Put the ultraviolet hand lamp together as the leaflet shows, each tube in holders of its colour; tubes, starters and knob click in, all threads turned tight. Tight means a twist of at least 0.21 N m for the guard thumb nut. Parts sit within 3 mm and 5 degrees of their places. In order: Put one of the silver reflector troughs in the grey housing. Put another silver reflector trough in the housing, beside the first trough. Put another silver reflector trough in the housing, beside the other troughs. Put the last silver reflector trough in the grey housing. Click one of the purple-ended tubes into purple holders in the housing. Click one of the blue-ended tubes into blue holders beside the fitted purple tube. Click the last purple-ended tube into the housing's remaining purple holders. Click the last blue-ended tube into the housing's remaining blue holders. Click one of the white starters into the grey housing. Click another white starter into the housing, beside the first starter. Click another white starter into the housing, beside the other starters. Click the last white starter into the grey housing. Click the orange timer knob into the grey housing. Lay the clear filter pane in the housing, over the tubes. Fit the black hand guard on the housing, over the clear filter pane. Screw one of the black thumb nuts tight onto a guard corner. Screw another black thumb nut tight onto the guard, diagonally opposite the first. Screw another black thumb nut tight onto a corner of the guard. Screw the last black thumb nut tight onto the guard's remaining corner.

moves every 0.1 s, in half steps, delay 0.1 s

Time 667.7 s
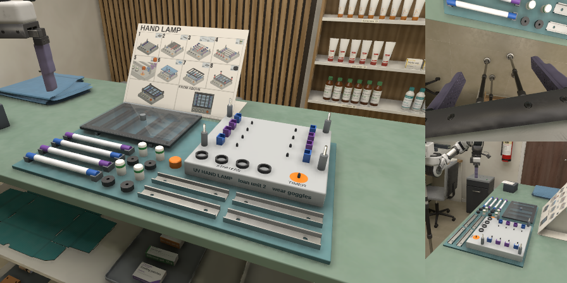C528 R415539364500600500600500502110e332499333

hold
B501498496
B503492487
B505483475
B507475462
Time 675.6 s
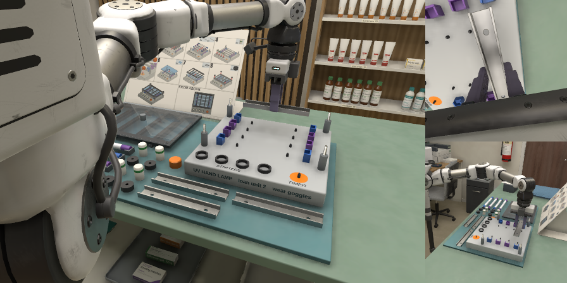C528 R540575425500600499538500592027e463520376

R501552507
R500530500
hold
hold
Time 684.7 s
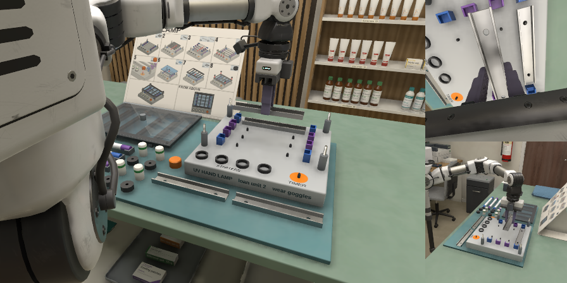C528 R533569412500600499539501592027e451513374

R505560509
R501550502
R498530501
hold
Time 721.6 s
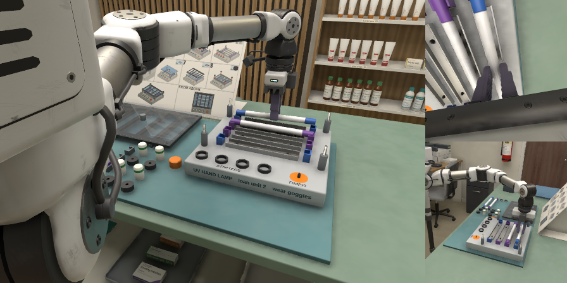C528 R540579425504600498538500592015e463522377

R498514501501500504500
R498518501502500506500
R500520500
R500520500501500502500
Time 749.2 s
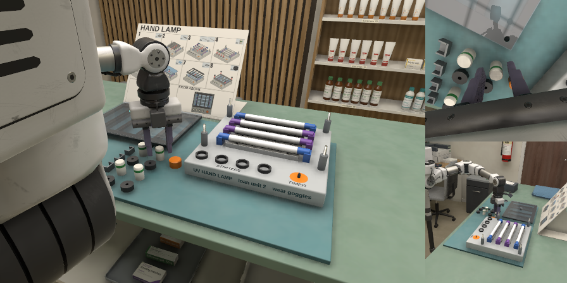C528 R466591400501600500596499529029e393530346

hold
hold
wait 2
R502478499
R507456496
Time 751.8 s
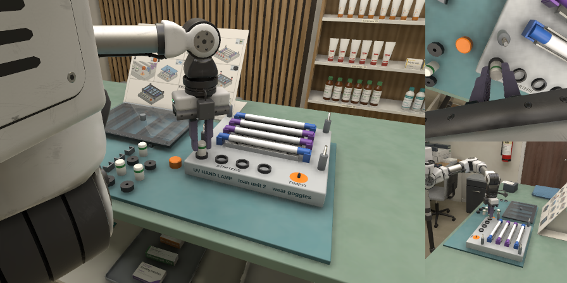C528 R492581388501600500595500530020e406522357

R500518500
R500514500
R500506500
R500498500
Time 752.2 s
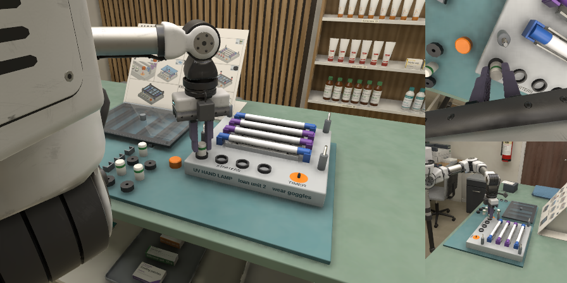C528 R492581388501600500595499530020e406522357

R500492500
hold
hold
R500492500500500500514
hold
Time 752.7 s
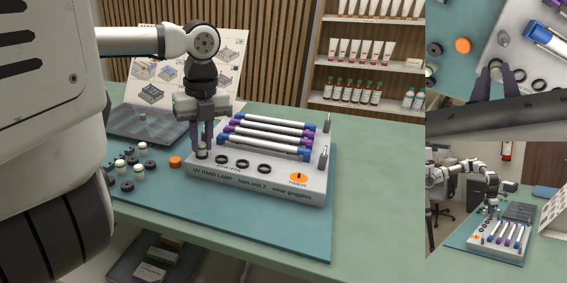C528 R492581388501600500596500530020e406522357

hold
hold
R500498500
R500480500
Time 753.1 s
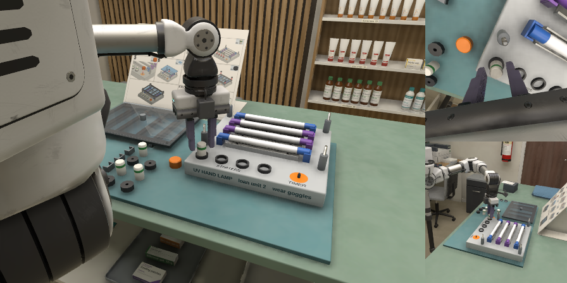C528 R492580388501600500596499530034e406521357

R496462498
R479458494
R458468492
R430488484
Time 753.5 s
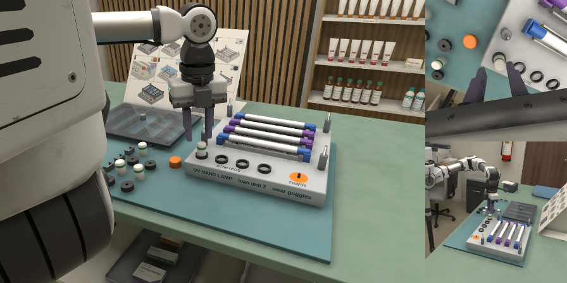C528 R489573387501600500596500530034e405518355

R408506480500500500503
R397516476
R398518478
R411526480
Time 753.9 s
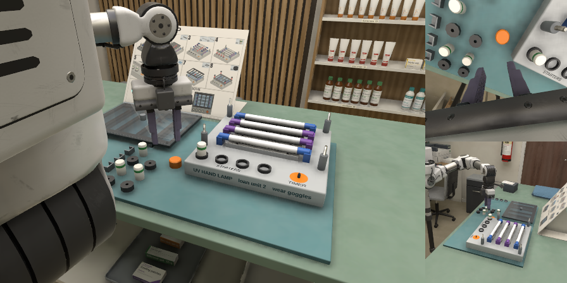C528 R471574383501600500596499530037e392520342

R427536484
R454542490
R479540494
R496526498
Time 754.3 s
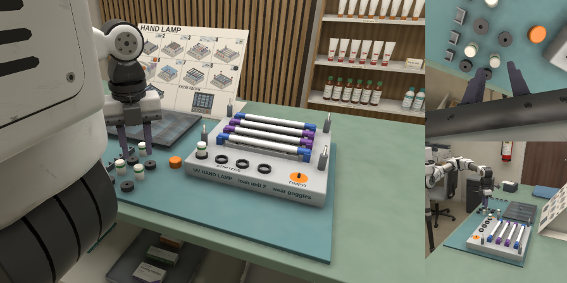C528 R458582380501600500596499529037e383525329

R500510500
hold
hold
R500516500
R498530501
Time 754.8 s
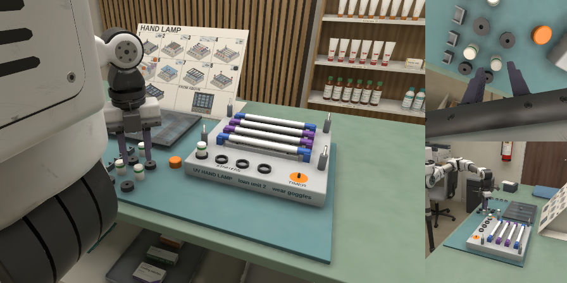C528 R458584380501600500596499529037e382527329

R500536500
R500532500
R500520500
R500508500
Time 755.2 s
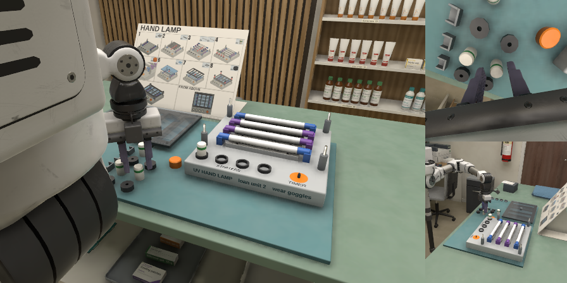C528 R458590380501600500596499529037e382530329

hold
R500500500498500501464
hold
hold
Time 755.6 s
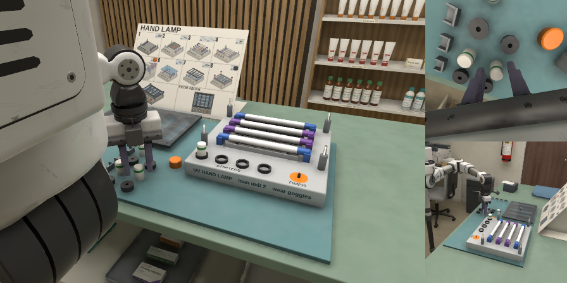C528 R457591380500600500596500530037e382530329

hold
hold
hold
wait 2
R500480500
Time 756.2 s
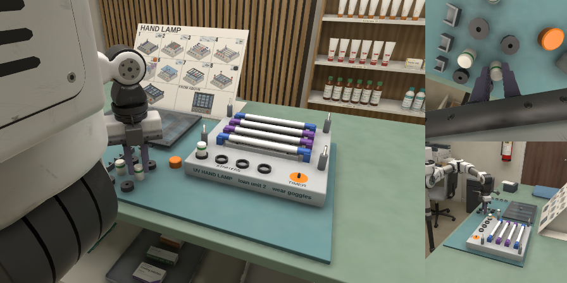C528 R457591380500600499596500530020e383530330

R500456500
R500432500
R506420500
R523420501
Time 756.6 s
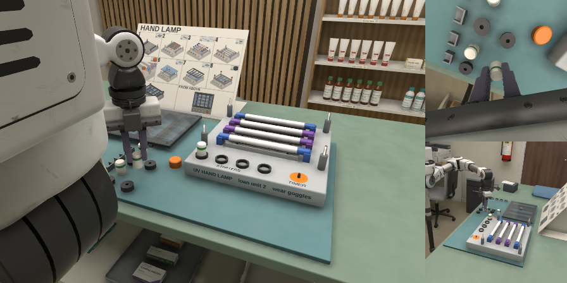C528 R457581380500600499596500530020e383526329

R546432504500500500500
R576456505
R596480506
R607494507
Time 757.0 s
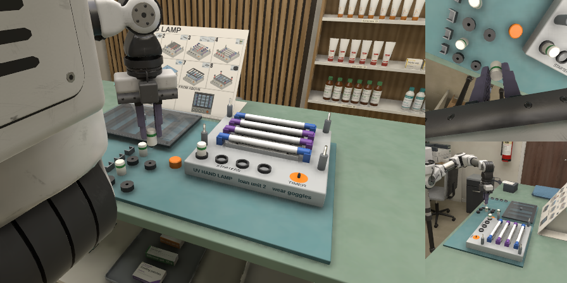C528 R469569381500600499596500530020e388518336

R609498508
R610498507
R604504507
R587520506
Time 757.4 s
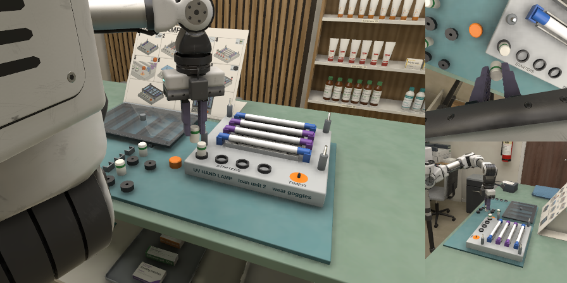C528 R491569382500600499596501530020e403514352

R563536506
R537544502
R514542501
R503526500
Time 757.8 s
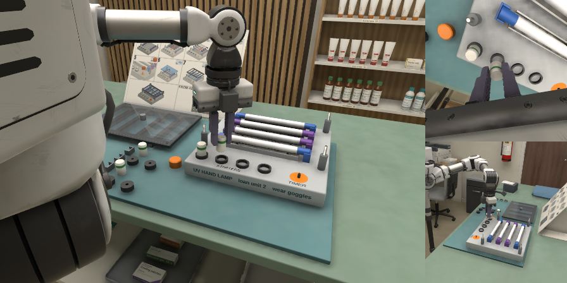C528 R503576383500600499596500530020e415516362

R500510500
hold
hold
R500504500
R500506500
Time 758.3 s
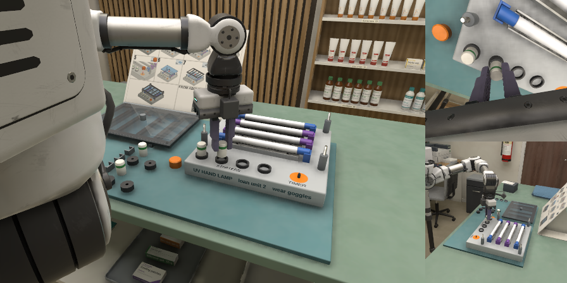C528 R503578383500600499596500530020e415517362

R500510500
R500512500
R500514500
R500516500
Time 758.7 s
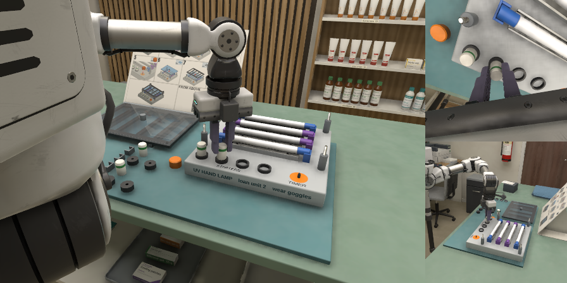C528 R503580383500600499596500530020e415518362

R500516500
R500518500
R500514500
R500506500500500500500
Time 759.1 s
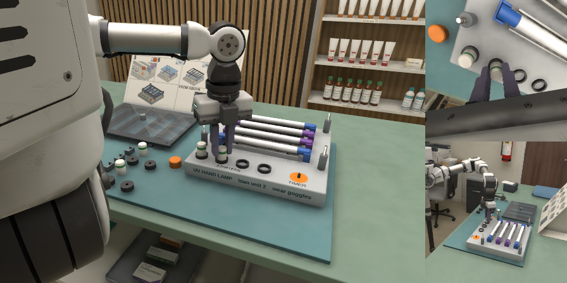C528 R503582383500600500596500530020e415519362

R500500500
R500494500
R500492500
hold
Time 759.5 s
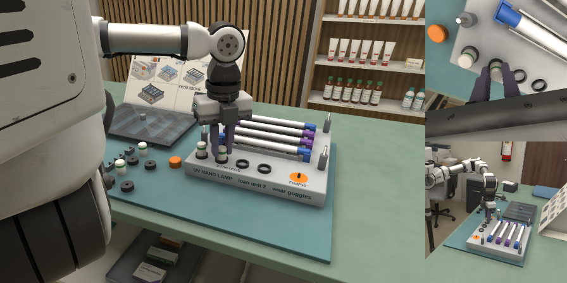C528 R503582383501600500595500530020e415519362

hold
R500492500500500500514
hold
hold
hold
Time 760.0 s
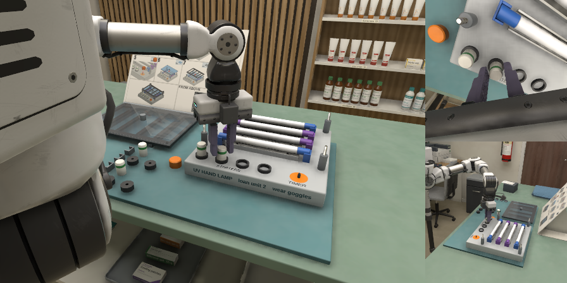C528 R503581383501600500595499530033e415519362

hold
hold
R499488498
R499464498
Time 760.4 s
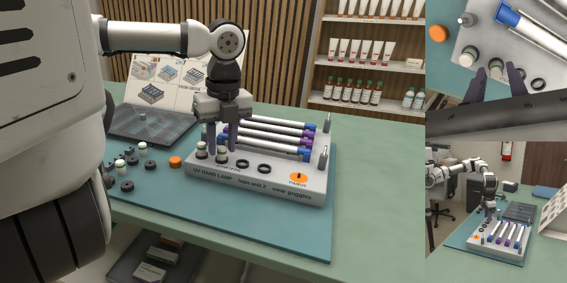C528 R503580383501600500595500530034e415519362

R487450506500498500500
R465450518500496500500
R437468529500494500500
R412492540500492500500
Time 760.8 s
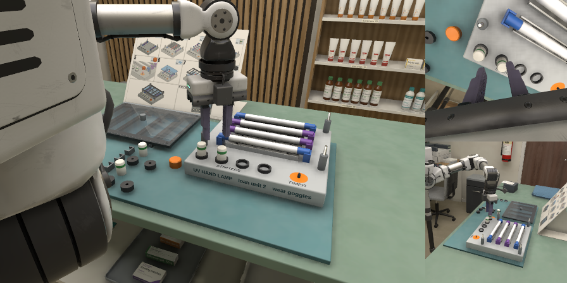C528 R498571385501600500595499531034e412515360

R396510546500490500497
R392518547500488500500
R393518548498488501500
R393518548500488503500
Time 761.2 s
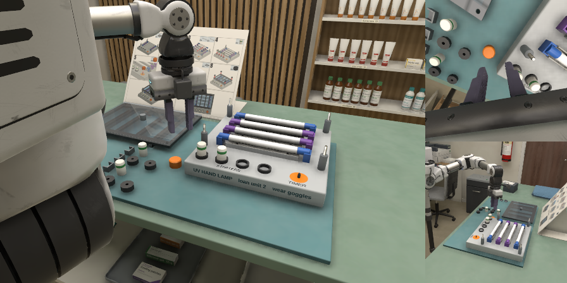C528 R477573395501600500592499538031e400517350

R399522546501490502500
R408530541500490500500
R431538531
R462546517501496502500
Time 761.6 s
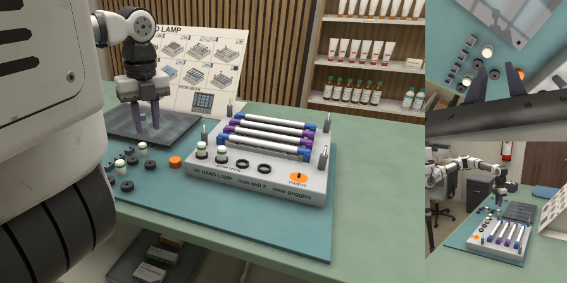C528 R458578404501600499589500545031e392521342

R487538506
hold
R500504500
hold
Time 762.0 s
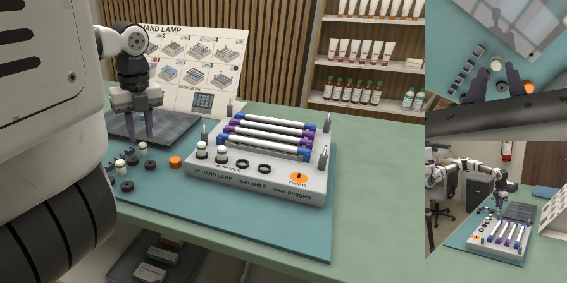C528 R454584405500600500589500546031e390525341

hold
R500514500
R500530500
R500538500
R500534500
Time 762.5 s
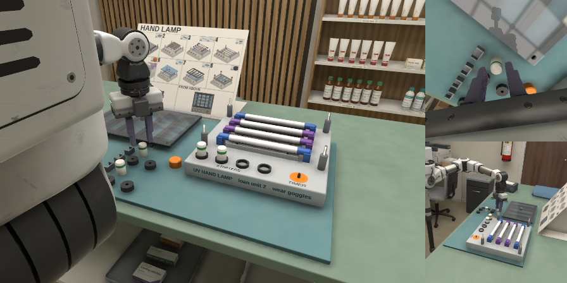C528 R455588405500600500589500546031e390526341

R500520500
hold
hold
R500500500500500500470
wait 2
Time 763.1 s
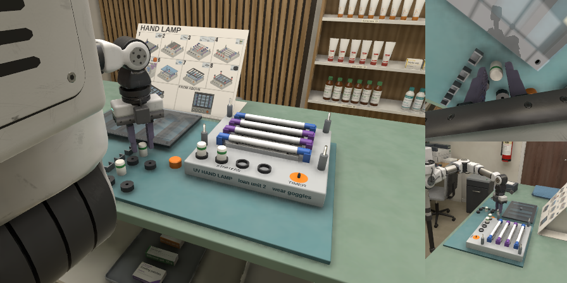C528 R455592405500600500589500546031e390528341

hold
hold
hold
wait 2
R500480500
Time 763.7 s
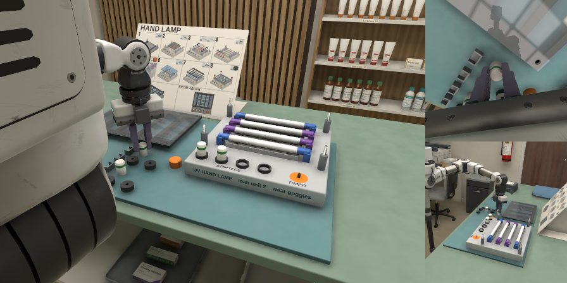C528 R455592405500600500589500546020e390528341

R500456500
R502432499
R503420497
R516418494
